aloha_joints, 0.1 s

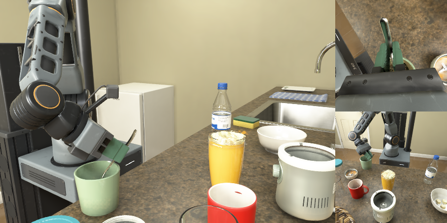R joints 46 11 126 50 73 42, 371 -121 117, 35 69 -64, 90 -44 1, 10. Torso joints 500. Camera 761 -513 336, -54 81 -24, 83 55 -1
[0.796, 0.183, 2.196, 0.866, 1.280, 0.731, 0.11, 0.500]

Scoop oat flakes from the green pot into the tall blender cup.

[0.748, 0.139, 2.204, 0.810, 1.209, 0.806, 0.00, 0.500]
